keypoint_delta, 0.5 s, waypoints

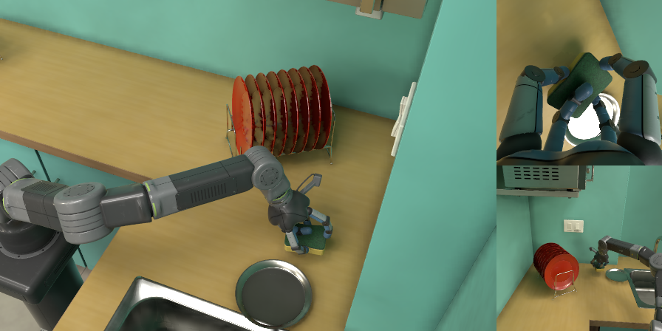R 134 1110 737, 43 90 -8, -18 0 -98, 50, tips 0 -32 147, 51 0 146, 0 34 148, 14 0 122. Camera 1178, 0 76 65, 100 0 0

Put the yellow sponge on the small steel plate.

R435497408498501473492500505t500503499i500500500m500496499r500500500
